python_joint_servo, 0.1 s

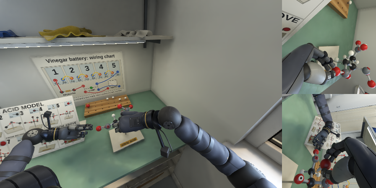R joints 60 5 -61 113 70 -58 -50, 360 210 235, 39 58 -72, -66 72 23, 22, tips 15 28 124, 24 66 125, 6 64 126, -10 43 56, -22 42 51. L joints -38 35 53 107 116 -75 60, 336 428 144, 36 -93 10, -68 -18 71, 4, tips 15 -38 125, 24 -56 125, 7 -57 125, -10 -40 66, -21 -39 60. Torso joints 708. Base. Head 22 33. Camera 132 33 590, 78 31 -55, 37 -93 0
right.servo_j([1.039, 0.092, -1.070, 1.969, 1.228, -1.021, -0.865])
right.gripper.move(0.022)
right.move_thumb(0.015, 0.028, 0.124)
right.move_index(0.024, 0.066, 0.125)
right.move_middle(0.006, 0.064, 0.126)
right.move_ring(-0.010, 0.043, 0.056)
right.move_little(-0.022, 0.042, 0.051)
left.servo_j([-0.658, 0.617, 0.917, 1.861, 2.033, -1.308, 1.039])
left.gripper.move(0.004)
left.move_thumb(0.015, -0.038, 0.125)
left.move_index(0.024, -0.056, 0.125)
left.move_middle(0.007, -0.057, 0.125)
left.move_ring(-0.010, -0.040, 0.066)
left.move_little(-0.021, -0.039, 0.060)
torso.move(0.708)
base.move(0.000, 0.000, 0.000)
head.move(0.382, 0.580)

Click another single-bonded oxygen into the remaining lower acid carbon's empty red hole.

right.servo_j([0.991, 0.037, -1.111, 1.871, 1.369, -0.939, -1.170])
right.gripper.move(0.007)
right.move_thumb(0.015, 0.037, 0.122)
right.move_index(0.023, 0.060, 0.124)
right.move_middle(0.006, 0.061, 0.124)
right.move_little(-0.021, 0.042, 0.052)
left.servo_j([-0.656, 0.597, 0.883, 1.864, 2.023, -1.292, 1.053])
left.move_little(-0.021, -0.038, 0.059)
base.move(0.000, 0.000, -0.001)
head.move(0.380, 0.580)
